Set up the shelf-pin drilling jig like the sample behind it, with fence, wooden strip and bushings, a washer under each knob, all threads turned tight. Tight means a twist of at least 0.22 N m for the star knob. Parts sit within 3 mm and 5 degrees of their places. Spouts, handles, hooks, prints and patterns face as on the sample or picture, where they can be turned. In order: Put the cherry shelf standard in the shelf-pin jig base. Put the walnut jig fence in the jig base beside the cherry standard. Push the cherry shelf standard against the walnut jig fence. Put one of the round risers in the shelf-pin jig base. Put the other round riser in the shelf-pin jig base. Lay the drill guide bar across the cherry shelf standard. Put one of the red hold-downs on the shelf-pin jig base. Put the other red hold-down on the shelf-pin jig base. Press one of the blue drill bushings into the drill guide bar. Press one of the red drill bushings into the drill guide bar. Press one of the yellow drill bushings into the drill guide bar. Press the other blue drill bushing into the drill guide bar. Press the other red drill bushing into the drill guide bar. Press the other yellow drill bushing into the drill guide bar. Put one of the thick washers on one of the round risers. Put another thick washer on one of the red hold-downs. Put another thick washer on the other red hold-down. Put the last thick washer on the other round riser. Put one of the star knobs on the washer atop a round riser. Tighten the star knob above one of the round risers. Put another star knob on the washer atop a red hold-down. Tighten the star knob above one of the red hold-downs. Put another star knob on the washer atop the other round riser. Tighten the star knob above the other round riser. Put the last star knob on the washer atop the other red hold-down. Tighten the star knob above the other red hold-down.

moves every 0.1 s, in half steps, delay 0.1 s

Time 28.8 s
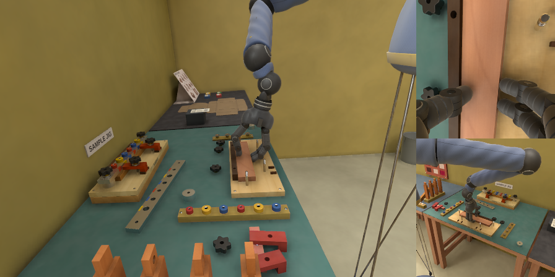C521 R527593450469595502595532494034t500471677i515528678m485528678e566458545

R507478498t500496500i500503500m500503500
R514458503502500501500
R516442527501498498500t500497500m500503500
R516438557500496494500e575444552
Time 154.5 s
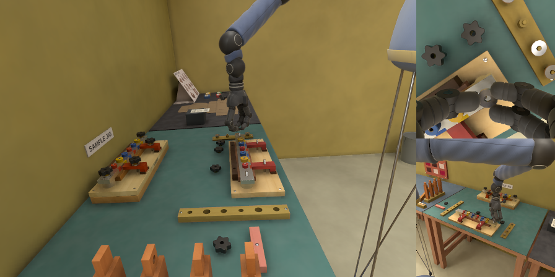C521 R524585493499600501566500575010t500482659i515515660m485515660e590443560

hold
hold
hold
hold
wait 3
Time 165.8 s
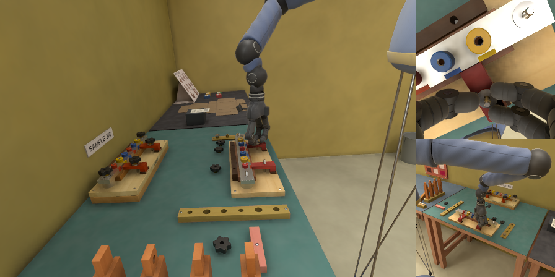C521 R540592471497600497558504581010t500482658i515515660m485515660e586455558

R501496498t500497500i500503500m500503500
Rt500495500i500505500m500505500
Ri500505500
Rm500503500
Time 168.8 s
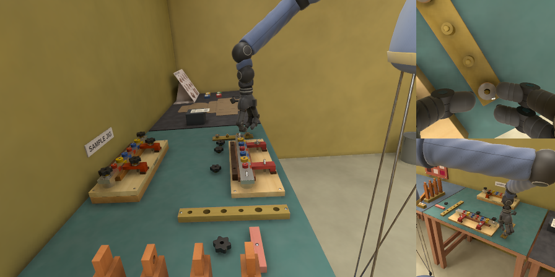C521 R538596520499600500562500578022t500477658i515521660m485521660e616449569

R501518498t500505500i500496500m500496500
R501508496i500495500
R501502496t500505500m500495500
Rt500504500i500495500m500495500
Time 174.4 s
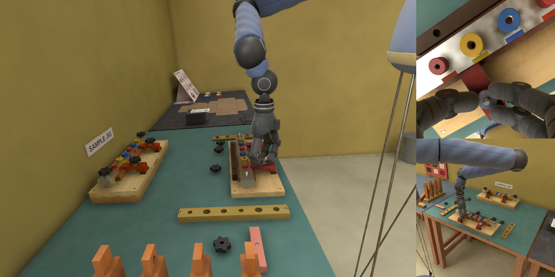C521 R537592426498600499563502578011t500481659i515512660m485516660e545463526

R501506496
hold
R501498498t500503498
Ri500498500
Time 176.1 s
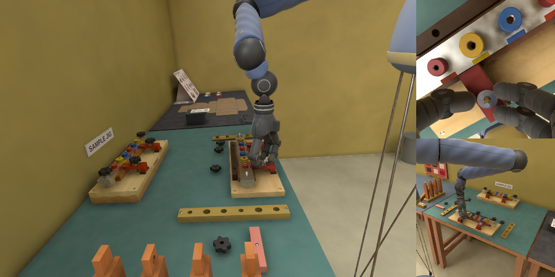C521 R537592426498600499563502578022t500476658i515520661m485521660e545464526

R502480501
R497464509t500501500
R486462538500502500500
R475468570
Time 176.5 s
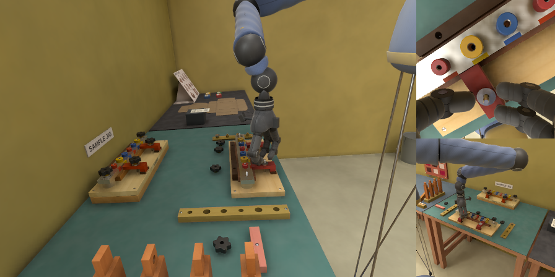C521 R536587428498600499563502578022t500477658i515522661m485521660e548460530

R468476588501504498500
R466484594e570468566
R466490594502504501500e568472559
R464490593e568476554
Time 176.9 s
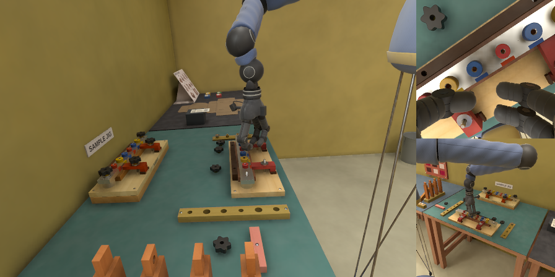C521 R529583448498600499565502576022t500477658i515522661m485522660e562453544

R464494593502502501500e564482547
R464496593501502498500e560486541
R464498593500504500500e557490536
R465500596502504501500e552490532
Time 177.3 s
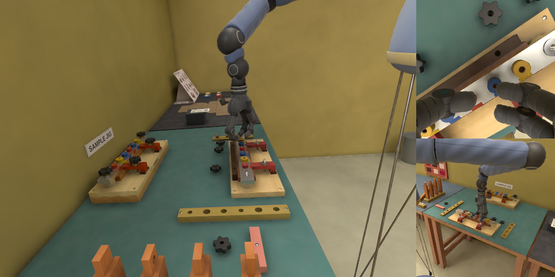C521 R522583466499600499566501575022t500477658i515522661m485522660e572450551

R467502597502504501500e544490525
R464502593
R464504593502502501500
R463506595502504501500
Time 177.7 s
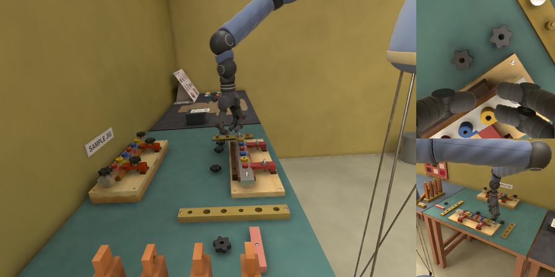C521 R514584488499600499568501573022t500477658i515522661m485522660e582447556

R466510594
R467514592502502501500
R468520588502504501500e504506501
R470524578e500504500
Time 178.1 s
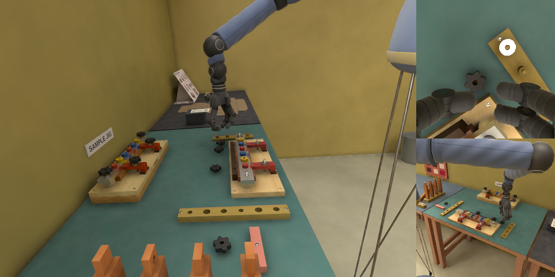C521 R506586509500600500569501572022t500477658i515522661m485522660e587448559

R478526554
R490524528
R498514512
hold
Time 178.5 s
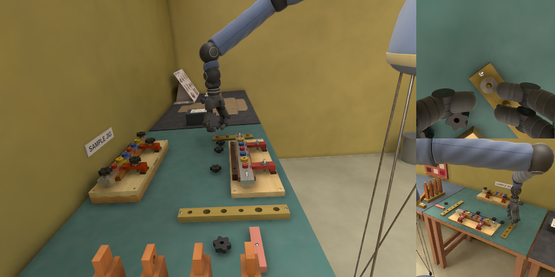C521 R501593522500600500570500571022t500477658i515522661m485522660e587449559

hold
R501496496
hold
hold
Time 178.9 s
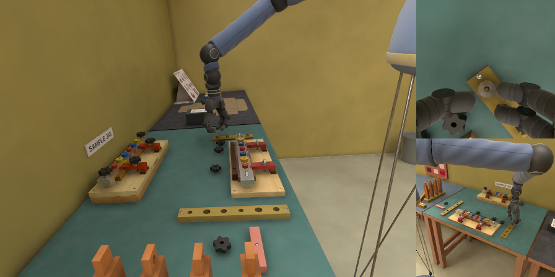C521 R501593522499600500570500571022t500477658i515522661m485522660e587450559

hold
hold
R501496496
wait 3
R500512500
R499524502
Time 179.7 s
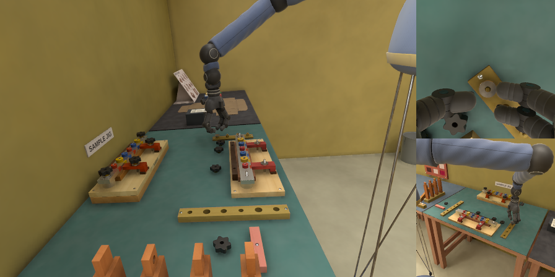C521 R501593522499600500570500571022t500477658i515522661m485522660e586450558

R499526502
R500518500t500504500i500495499m500496500
R503510497t500505500i500494499m500495500
R503502497m500495500
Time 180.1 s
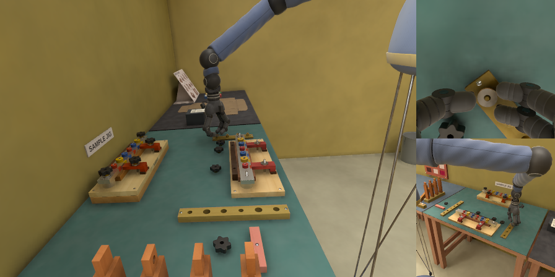C521 R500599523499600500570500571021t500478658i515521661m485521660e585452558

Rt500503500i500495500m500495500
Rt500498500i500495500m500500499
Ri500495500m500501500
Ri500495500m500501500
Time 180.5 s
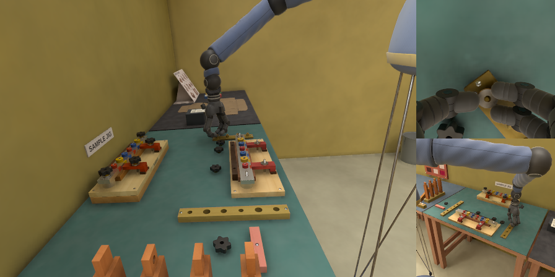C521 R500599523499600500570500571012t500481659i515515660m485517660e585453558

Ri500495500
Ri500495500
R501498496t500502500i500499500
Rt500504499i500498499m500498499
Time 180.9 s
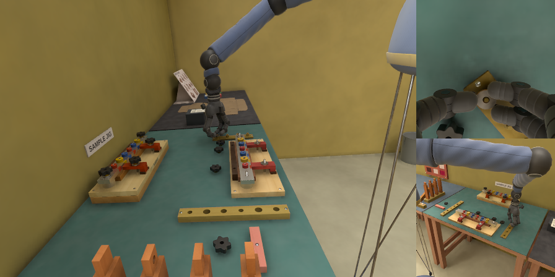C521 R500599523499600500571500571013t500479659i515511661m485518660e585453558

Ri500498498m500497499
Rt500504499
Rm500497499
hold
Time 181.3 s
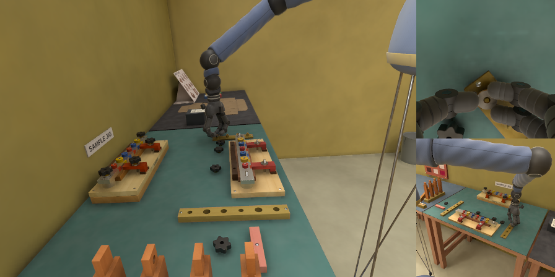C521 R500599523499600500570500571011t500481658i515511660m485517660e585453558

Ri500497499
R503496497
R503486497
R502474494
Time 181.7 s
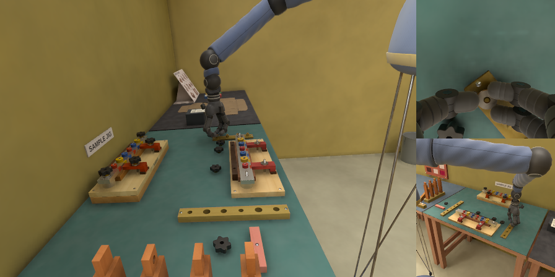C521 R500599523499600500570500571011t500481659i515511660m485517660e585453558

R503462486t500504498i500496498m500497499
R506456472500502500500
R509456446
R514458420501504498500e480488491
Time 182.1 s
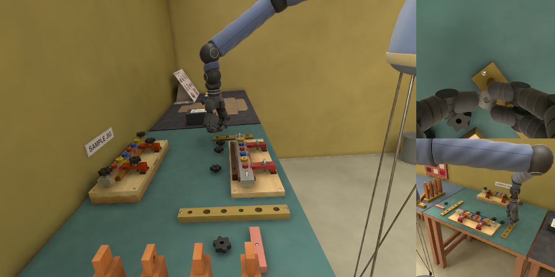C521 R501592519499600500571501570010t500481659i515511660m485517660e587450559

R516464404501504498500e474490489
R515472399500504500500e469496485
R518478396500504500500t500505497m500496498
R516478397500504500500
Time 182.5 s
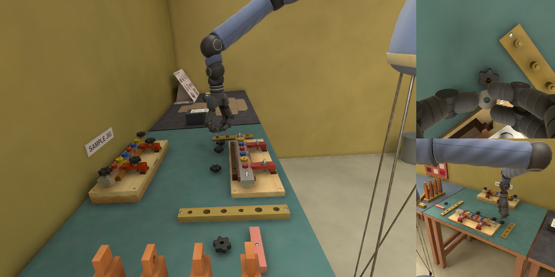C521 R505584496499600501573501568010t500481659i515511660m485517660e580447555

R518486396499504497500m500497499
R516486397499504497500e450508469
R518488396500504500500e448508466
R518490396500504500500e447510464
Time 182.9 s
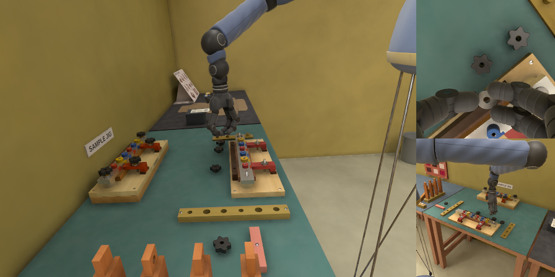C521 R508582473499600501576500566010t500481659i515511660m485517660e569449549

R518490396500504500500e443510458
R518492396500504500500e444514456
R518494396498504499500e443514452
R517496395498504499500
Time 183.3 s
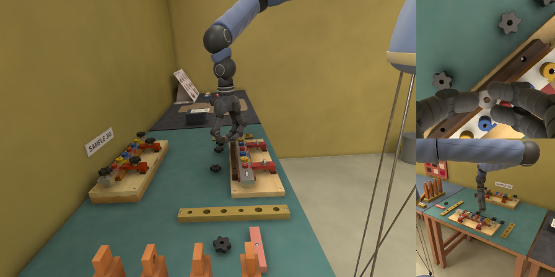C521 R512581454499600501577500563010t500481659i515511660m485517660e559450541

R517496395
R519498394500504500500
R518502396
R517506395500504500500e438520424
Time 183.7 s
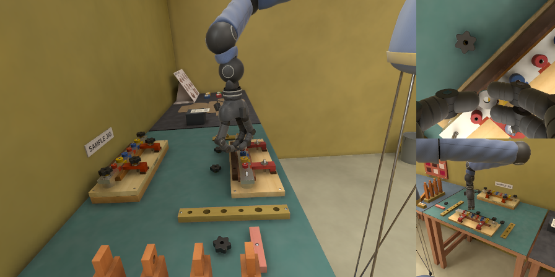C521 R515581431499600501579500561010t500481659i515511660m485517660e545454528

R517510400498504499500
R516512410498504499500
R513516435
R509518458500502500500
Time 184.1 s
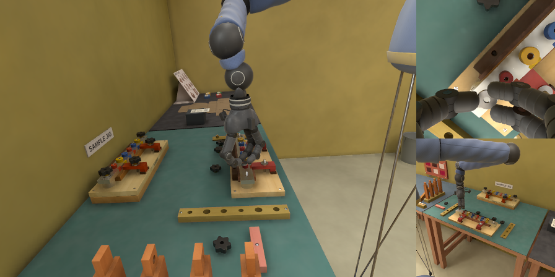C521 R518584411500600500581500559010t500481659i515511660m485517660e533459512

R503510480
hold
hold
R503498497
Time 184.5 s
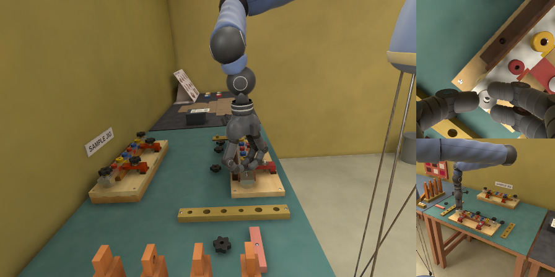C521 R519586408500600500581500558010t500481659i515511660m485517660e530462507

hold
hold
hold
R503498499
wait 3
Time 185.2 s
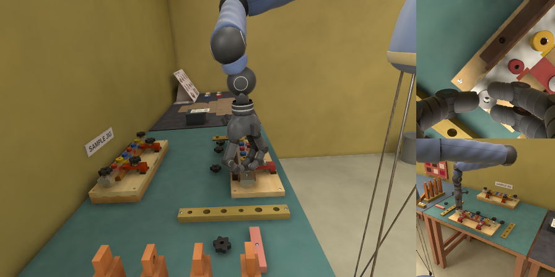C521 R519586408500600500581500558010t500481659i515511660m485517660e530462507

R501500498
R503502497
R503504497498498499500
R503504497
R503506499
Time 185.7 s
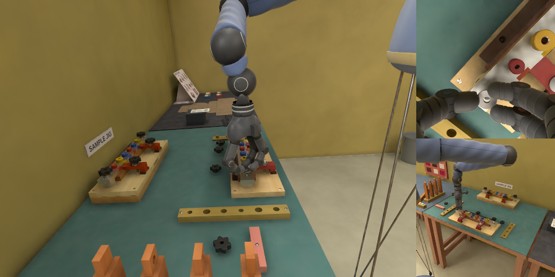C521 R519587408500600500581500559010t500481659i515511660m485517660e531463508

R503508499i500497499
R501508498
R501506498
R501506498
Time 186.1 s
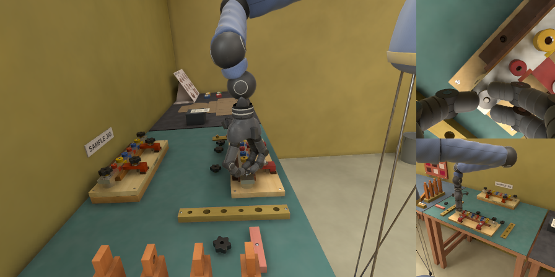C521 R519589408500600499581500559010t500481659i515511661m485517660e531465508

R501508498
R501508498
R501506498
R503504497
